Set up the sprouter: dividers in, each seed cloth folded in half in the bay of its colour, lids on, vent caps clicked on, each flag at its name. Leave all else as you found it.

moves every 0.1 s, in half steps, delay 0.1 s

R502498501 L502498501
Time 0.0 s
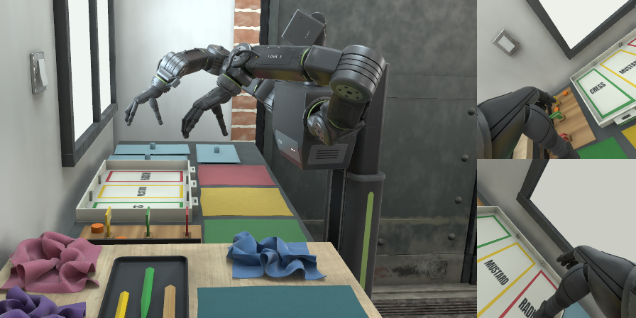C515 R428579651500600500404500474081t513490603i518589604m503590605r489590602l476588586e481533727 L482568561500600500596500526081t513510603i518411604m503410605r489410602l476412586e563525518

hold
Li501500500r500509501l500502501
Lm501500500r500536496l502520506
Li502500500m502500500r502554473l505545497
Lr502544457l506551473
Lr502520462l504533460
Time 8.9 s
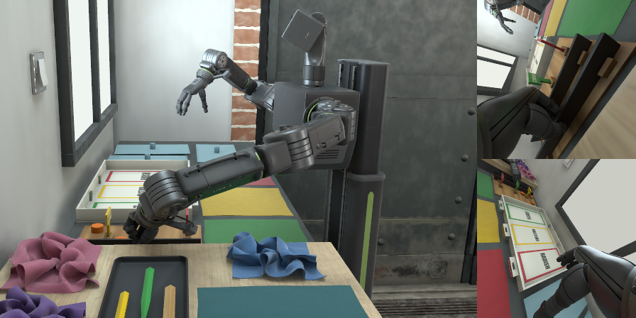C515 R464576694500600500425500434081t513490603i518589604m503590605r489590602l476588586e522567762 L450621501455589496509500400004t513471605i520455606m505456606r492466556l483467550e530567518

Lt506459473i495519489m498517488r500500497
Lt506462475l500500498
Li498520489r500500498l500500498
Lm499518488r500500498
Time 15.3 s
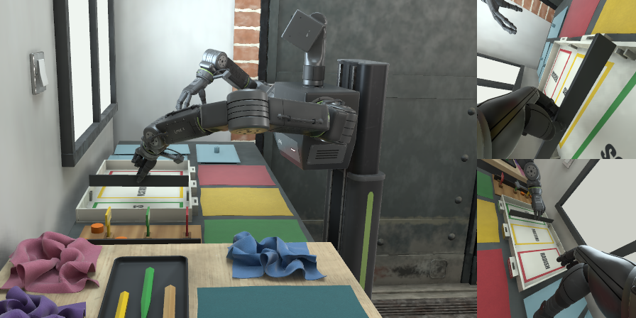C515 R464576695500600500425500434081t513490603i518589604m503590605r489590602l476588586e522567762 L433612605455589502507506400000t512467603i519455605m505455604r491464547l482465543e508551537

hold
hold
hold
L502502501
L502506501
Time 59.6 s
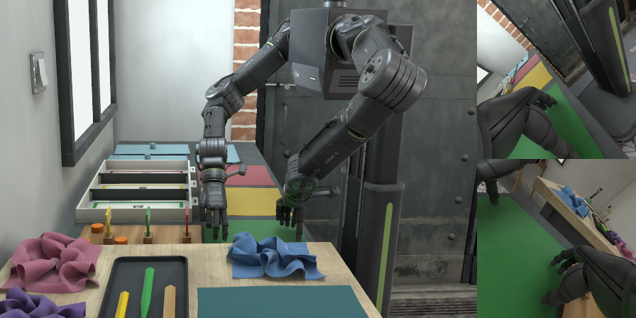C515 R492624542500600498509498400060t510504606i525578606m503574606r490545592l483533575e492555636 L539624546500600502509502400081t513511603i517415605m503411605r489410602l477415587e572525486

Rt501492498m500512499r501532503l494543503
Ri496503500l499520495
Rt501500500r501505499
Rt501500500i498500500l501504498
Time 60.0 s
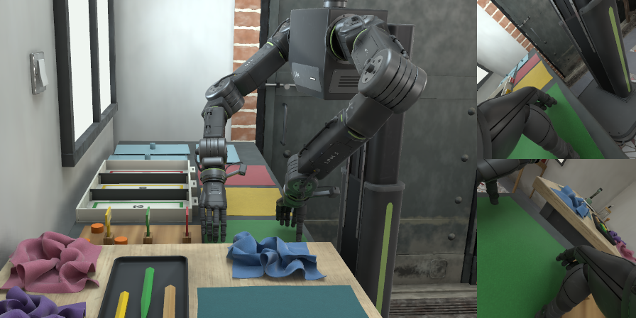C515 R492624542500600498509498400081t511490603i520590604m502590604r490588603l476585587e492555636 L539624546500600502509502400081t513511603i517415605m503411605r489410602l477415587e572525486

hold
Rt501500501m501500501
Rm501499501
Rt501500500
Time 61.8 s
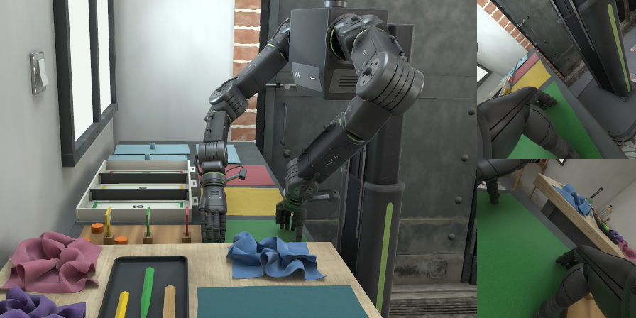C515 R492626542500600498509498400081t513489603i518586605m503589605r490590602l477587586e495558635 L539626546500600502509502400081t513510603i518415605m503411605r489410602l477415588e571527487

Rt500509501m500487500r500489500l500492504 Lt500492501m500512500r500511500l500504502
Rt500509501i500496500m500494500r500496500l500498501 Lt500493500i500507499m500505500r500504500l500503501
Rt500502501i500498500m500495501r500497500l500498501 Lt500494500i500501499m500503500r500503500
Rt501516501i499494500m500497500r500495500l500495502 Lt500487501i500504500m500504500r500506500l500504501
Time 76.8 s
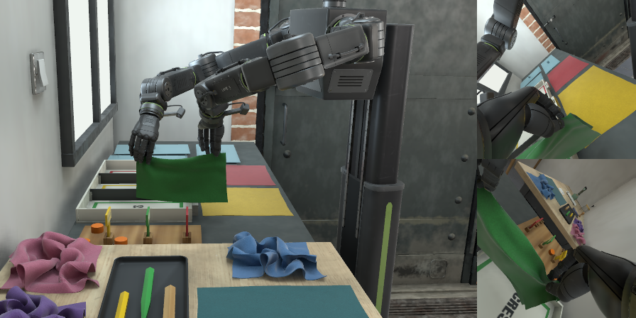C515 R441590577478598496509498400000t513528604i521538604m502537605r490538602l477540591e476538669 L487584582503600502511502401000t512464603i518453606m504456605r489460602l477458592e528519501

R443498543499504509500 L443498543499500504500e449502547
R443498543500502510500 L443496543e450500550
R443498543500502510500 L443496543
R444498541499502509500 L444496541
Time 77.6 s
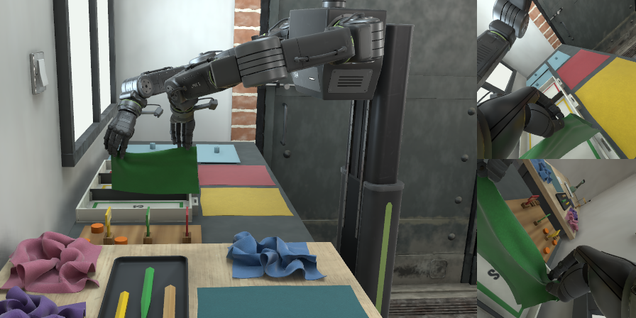C515 R421590590470595496506498400000t513528604i521538604m502537605r490538602l477540591e476537672 L467584596501600502510502401000t513464603i518453606m504456605r489460602l477458592e513521517

R467498526501502506500 L468498524
R473496520 L473498520500500503500
R480498515 L478498517
R485498511500502503500 L484498513
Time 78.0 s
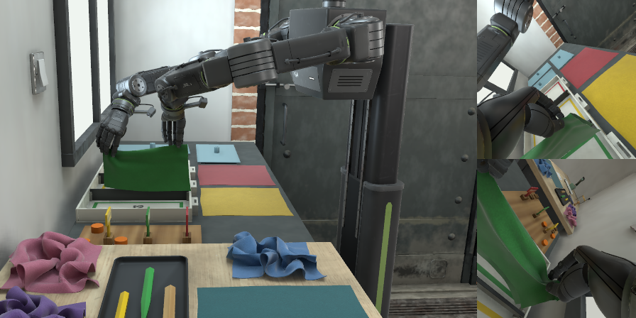C515 R414590595467594497505498400000t513528604i521538604m502537605r490538602l477540591e476536672 L461584600501600502510502401000t513464603i518453606m504456605r489460602l477458592e509522523

R489498509 L489498509
L494498505499498502500
hold
hold
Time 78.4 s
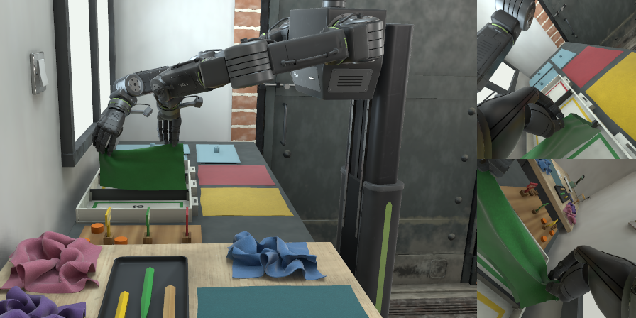C515 R411590597466594497504498400000t513528604i521538604m502537605r490538602l477540591e476536672 L458584602500600502511502401000t513464603i518453606m504456605r489460602l477458592e508522526

hold
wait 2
L504498498
R504498498
hold
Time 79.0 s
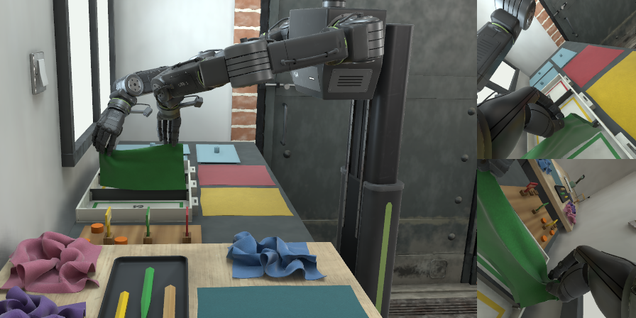C515 R411590597466594497504498400000t513528604i521538604m502537605r490538602l477540591e476536672 L458584602500600502511502401000t513464603i518453606m504456605r489460602l477458592e508522526

hold
hold
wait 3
R503496500e498506499 Le500504500
Re497510498
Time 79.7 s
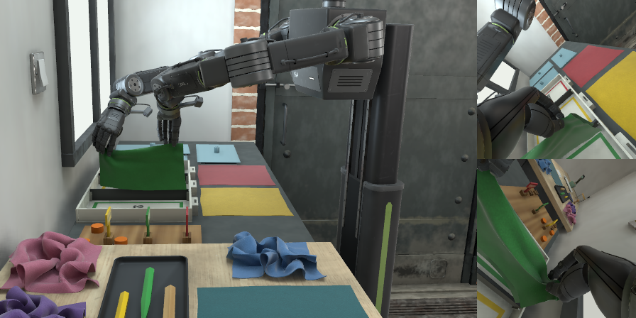C515 R411590597466594497504498400000t513528604i521538604m502537605r490538602l477540591e476536672 L458584602500600502511502401000t513464603i518453606m504456605r489460602l477458592e508522526

Re496514502 L504498498e500510497
Re496516502 L503496500e500514497
Re495518504 Le500518497
Re495522504 Le500520497
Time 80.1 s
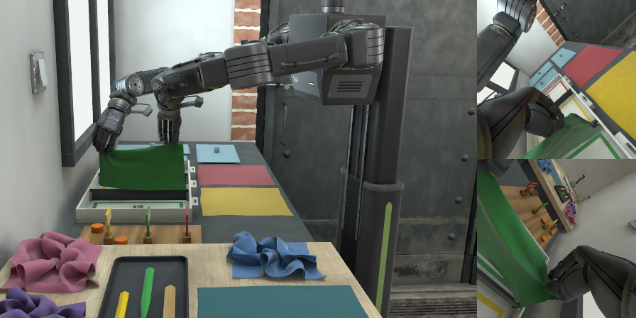C515 R411590597466594497504499400000t513528604i521538604m502537605r490538602l477540591e475538673 L458584602500600502511502401000t513464603i518453606m504456605r489460602l477458592e508523525

Re494524505 Le500522497
Re494528505 Le500526497
R503496500e495530504 Le500528497
Re495530504 Le500528497
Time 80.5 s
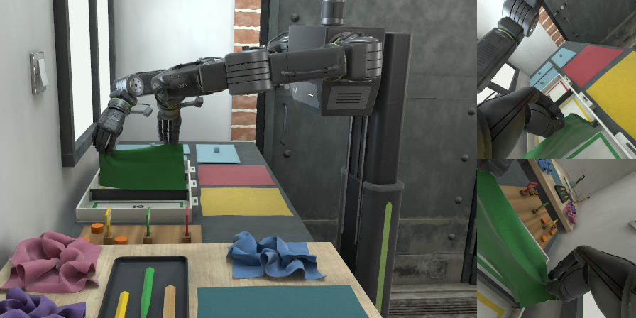C515 R411590596466594497504498400000t513528604i521538604m502537605r490538602l477540591e474542674 L458584602500600502511502401000t513464603i518453606m504456605r489460602l477458592e508526524

Re494530501 Le500528497
Re494532501 Le500530497
Re494532501 L503498500e500530500
R503498500e496530499 Le500528500
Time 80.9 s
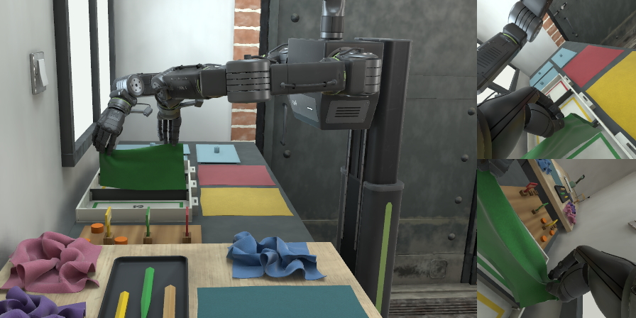C515 R411590596466594497504498400000t513528604i521538604m502537605r490538602l477540591e473547675 L458583602500600502511502401000t513464603i518453606m504456605r489460602l477458592e508531523

Re496528499 Le500526500
Re497526498 Le499526502
R504500501e497524498 Le499524502
Re498520496 L503500500e499522502
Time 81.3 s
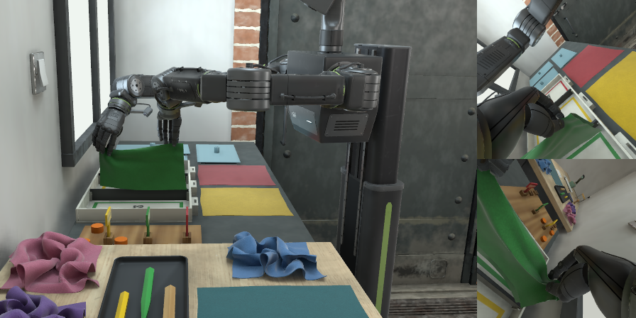C515 R411590597466594497504498400000t513528604i521538604m502537605r490538602l477540591e472552676 L458583602500600502511502401000t513464603i518453606m504456605r489460602l477458592e508535523

Re498516496 Le499518502
R503500500e498514496 Le499514502
hold
hold
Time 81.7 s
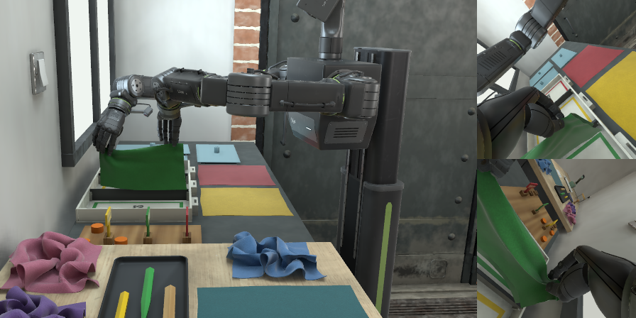C515 R412590597466594497504498400000t513528604i521538604m502537605r490538602l477540591e472555676 L458584602500600502511502401000t513464603i518453606m504456605r489460602l477458592e508538523

hold
hold
R501502496 L501502498
R499504492 L498504499
R498506486 L495504497
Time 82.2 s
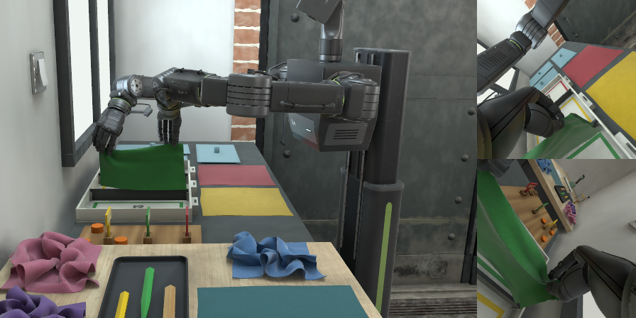C515 R411590596466594497504498400000t513528604i521538604m502537605r490538602l477540591e472555676 L458584602500600502511502401000t513464603i518453606m504456605r489460602l477458592e508538523

R495508482 L495506497
R494510481 L493508495
R495512482 L495512497
R496516488499500502500 L495516497
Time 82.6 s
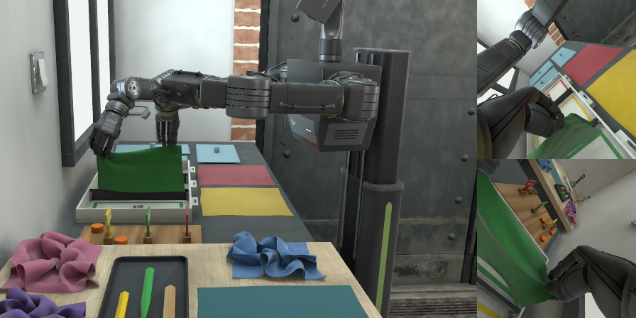C515 R410592593466594497504499400000t513528604i521538604m502537605r490538602l477540591e472555673 L457585601500600502511502401000t513464603i518453606m504456605r489460602l477458592e508539523

R500520490 L500520497
R501522496 L501522498
R503524500 L503522500
R503524500 L503522500
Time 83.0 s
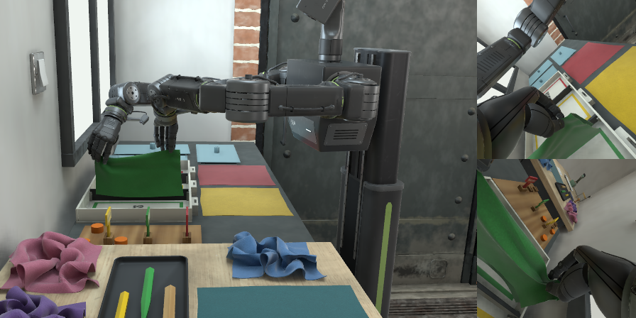C515 R409595592466594497504498400000t513528604i521538604m502537605r490538602l477540591e472557671 L456588601500600502511502401000t513464603i518453606m504456605r489460602l477458592e508541523

R504524498 L502524497
R503524495 L502524494
R503522495 L504524491
R502522497 L503522492
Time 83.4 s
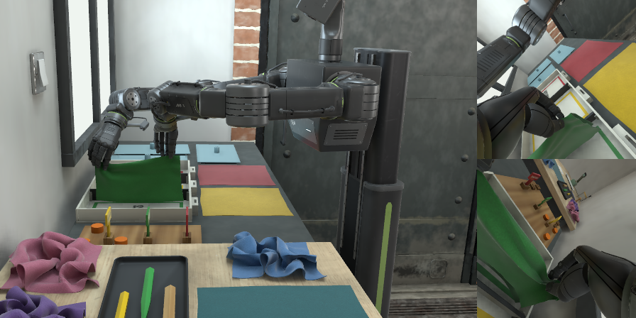C515 R410600592466594497504498400000t513528604i521538604m502537605r490538602l477540591e472559670 L456592600500600502511502401000t513464603i518453606m504456605r489460602l477458592e508543523

R503522500 L503522495
R504522505 L503522500
R503520510 L502522504
R501520513 L503520507
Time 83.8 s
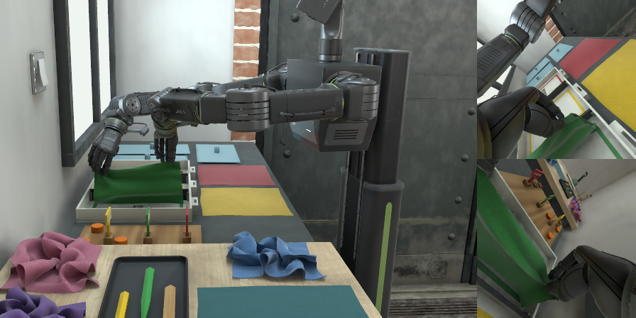C515 R410604592466594497504498400000t513528604i521538604m502537605r490538602l477540591e472561670 L456596599500600502511502401000t513464603i518453606m504456605r489460602l477458592e508546523

R501518513 L501518508
R501514513 L501514508
R501508508 L501512506e497504508
R503504507 Le497500505
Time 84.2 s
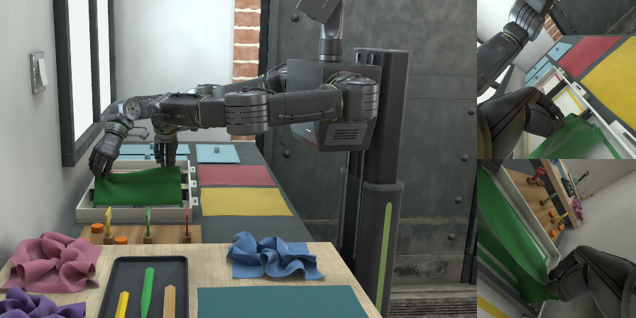C515 R409607594466594497504498400000t513528604i521538604m502537605r490538602l477540591e473563671 L456600601500600502511502401000t513464603i518453606m504456605r489460602l477458592e508548524

R503502502e498498496
hold
hold
hold
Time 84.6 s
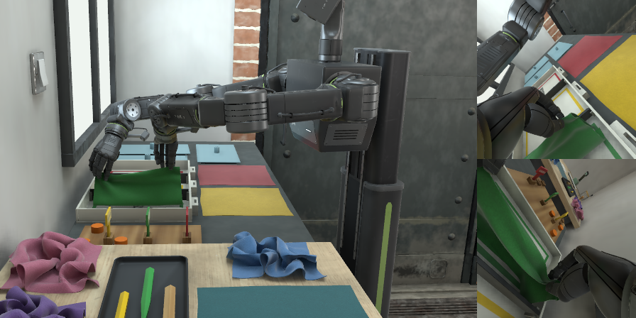C515 R409607594466594497504498400000t513528604i521538604m502537605r490538602l477540591e473563672 L456600601500600502511502401000t513464603i518453606m504456605r489460602l477458592e507547524

hold
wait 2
R502500497 L502502497
R503502492 L503504492
R505506486 L505508486
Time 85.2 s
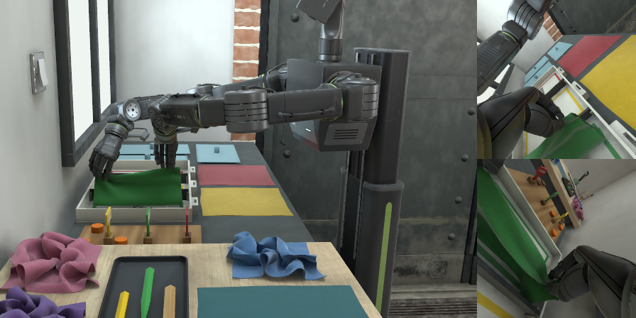C515 R409608594466594497504498400000t513528604i521538604m502537605r490538602l477540591e473563671 L456601601500600502511502401000t513464603i518453606m504456605r489460602l477458592e507547524

R504510483 L504510483
R505512482 L504514481
R505512482 L503516478
R504510483 L503518478
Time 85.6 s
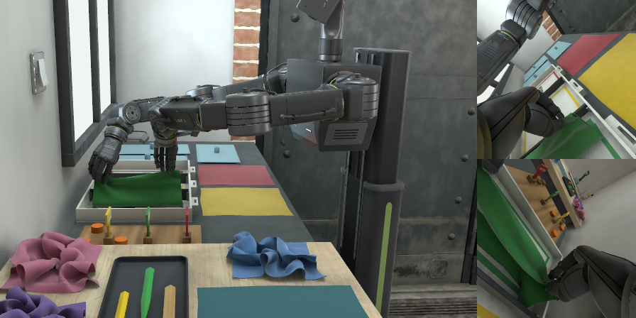C515 R410610591466594497504498400000t513528604i521538604m502537605r490538602l477540591e473564669 L456603598500600502511502401000t513464603i518453606m504456605r489460602l477458592e508548523

R505510486 L505518479
R504510488 L504518481
R505510489 L504518481
R505510489 L505520479
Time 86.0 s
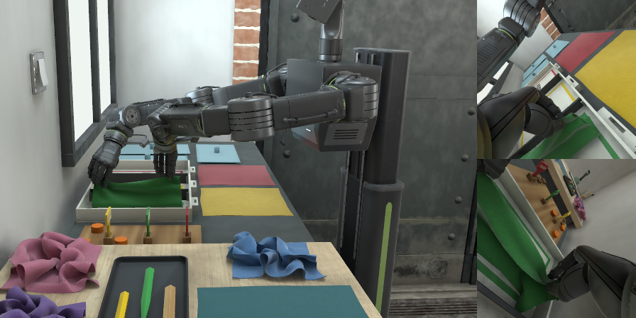C515 R410612589466594497504498400000t513528604i521538604m502537605r490538602l477540591e473565667 L456606594500600502511502401000t513464603i518453606m504456605r489460602l477458592e510550520

R505510489 L505520479
R504510488 L505520479
R504510488 L504518481
R503510490 L504518481
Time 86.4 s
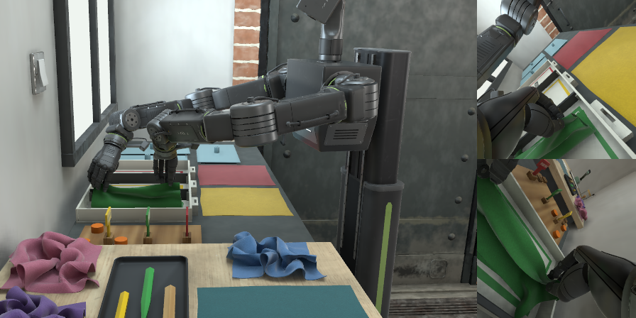C515 R410614587466594497504498400000t513528604i521538604m502537605r490538602l477540591e473566665 L457610591500600502511502401000t513464603i518453606m504456605r489460602l477458592e511552519

R504510491 L504518481
R505510489 L504518481
R504510488 L504518481
R504510488 L505520479
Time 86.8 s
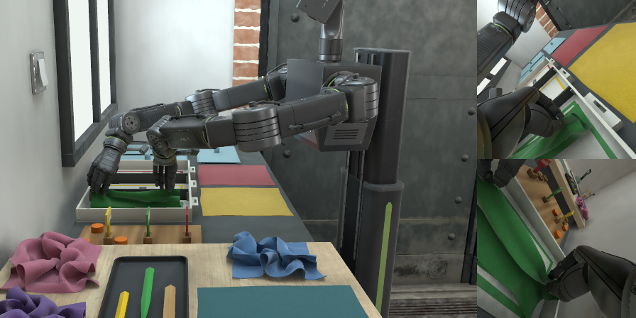C515 R410616585466594497504498400000t513528604i521538604m502537605r490538602l477540591e473566663 L457613588500600502511502401000t513464603i518453606m504456605r489460602l477458592e513554517

R504510488 L505520479
R505510489 L505520479
R505510489 L504518481
R504510491 L504518481
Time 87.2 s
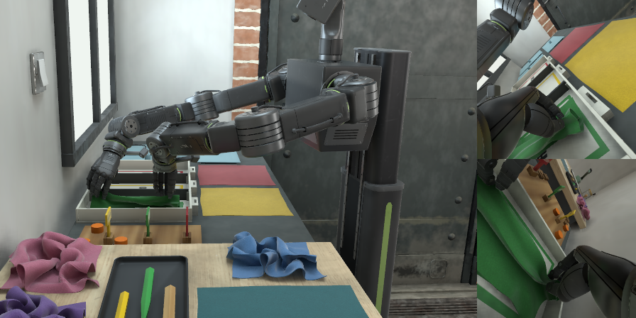C515 R410618583466594497504498400000t513528604i521538604m502537605r490538602l477540591e474567660 L457616584500600502511502401000t513464603i518453606m504456605r489460602l477458592e514557515

R504510491 L505518482
R504510491 L504518481
R504512488 L504518481
R504512488 L504518481
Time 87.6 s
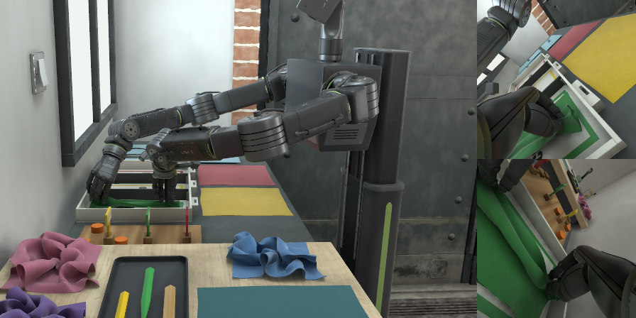C515 R411620581466594497504498400000t513528604i521538604m502537605r490538602l477540591e474568658 L458620581500600502511502401000t513464603i518453606m504456605r489460602l477458592e516558514

R504512488 L504516483
R505508489 L505512486
R505506493 L504508491
R504504498
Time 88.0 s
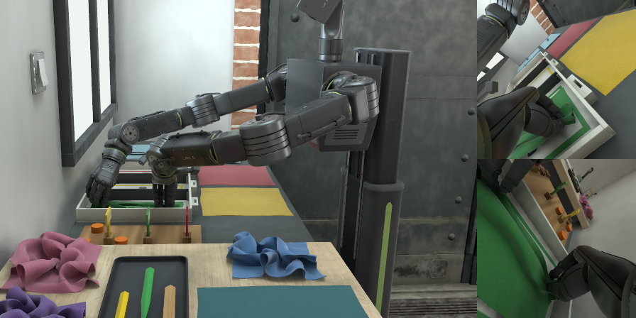C515 R411622579466594497504498400000t513528604i521538604m502537605r490538602l477540591e475569655 L458622578500600502511502401000t513464603i518453606m504456605r489460602l477458592e517560513

hold
hold
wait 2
R502498497 L502498497
R503496492 L503496492
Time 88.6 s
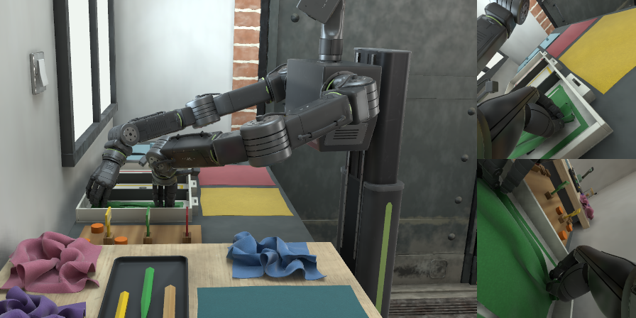C515 R411622578466594497504498400000t513528604i521538604m502537605r490538602l477540591e475569654 L458623577500600502511502401000t513464603i518453606m504456605r489460602l477458592e518561513

R504496488 L505496489e505492493
R504496483 L506494485
R504494483 L506494485
R503494485 L506494485
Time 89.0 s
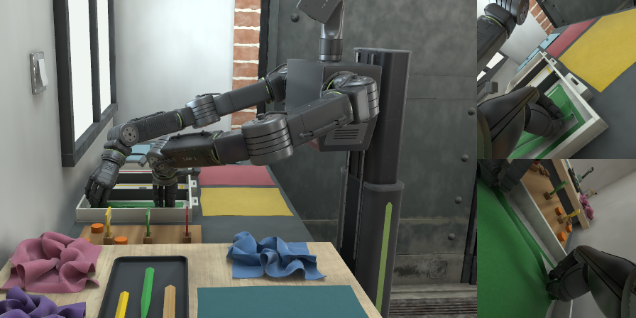C515 R411622576466594497504498400000t513528604i521538604m502537605r490538602l477540591e475569652 L459622575500600502511502401000t513464603i518453606m504456605r489460602l477458592e518560512

R504494488 L506496487
R503496490 L506496492
R503496495 L503496495
hold
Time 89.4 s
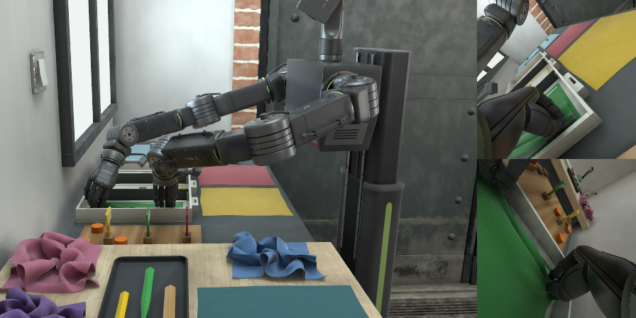C515 R411622574466594497504498400000t513528604i521538604m502537605r490538602l477540591e475569650 L459622573500600502511502401000t513464603i518453606m504456605r489460602l477458592e519559510

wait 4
L503500502
hold
hold
hold
R503498500t501512496i496495498m501499499r499502500l499501501 L502496504t501490496i500508497m500503499r500499500l500499500
R503498495t500504499i497505501m500507501r499509501l498507502 L501496506t501499499i500501499m500497500r500493500l498494501
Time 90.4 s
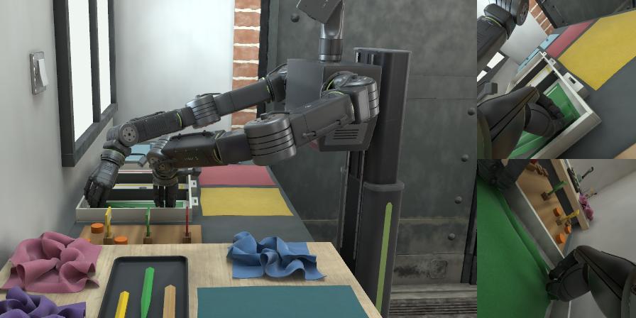C515 R411622574466594497504498400000t513528604i521538604m502537605r490538602l477540591e475569649 L459622573500600502511502401000t513464603i518453606m504456605r489460602l477458592e520559510

R505498493t500495500i498516501m500517501r499516500l499517501 L501494508t500509501i500494499m500491500r499485501l499487501
R505498493t500492500i499519501m500518500r500516501l500519500 L501494508t500513501i500492500m500489500r500489500l500485500
R503498495t500491501i499518500m501514500r501510499l501513499 Lt500513501i500492500r501492499l502490499
Ri499509500r501507499 Lt500507500r501496499l501495499
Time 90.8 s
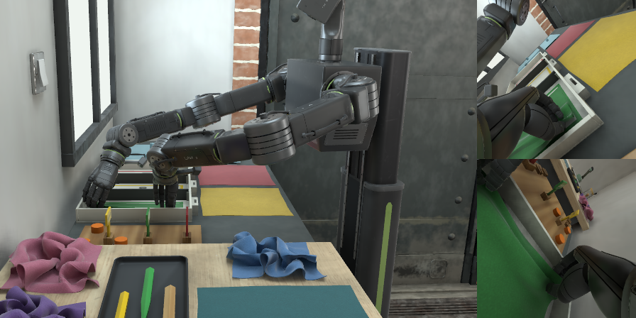C515 R411622573466594497504498400013t513525604i518550606m503551605r489552603l475555593e476568648 L459621574500600502511502401010t513470604i518448605m503448605r489448603l475447593e519559510

Rl501502499 Li500499500m500499500
Rm500501500
L502500501t500502501
hold
